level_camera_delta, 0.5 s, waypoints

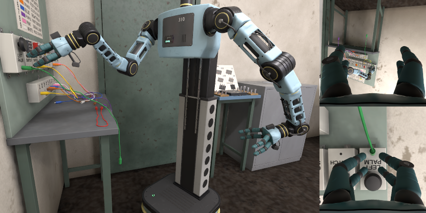R -462 2 702, -83 47 -30, 34 -1 -94, 25, tips 18 -21 131, 19 21 131, -19 20 131, -19 -20 131. L 416 348 776, -92 39 3, 2 13 -99, 112, tips 19 66 131, 19 -66 131, -19 -66 131, -19 66 131. Base. Camera 1101, 1 24 97, 100 -2 0

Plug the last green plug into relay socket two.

R552461518510501472501t500500500i500500500m500501500r500499500 L500500500500500500500t500500500r500500500 B500500500
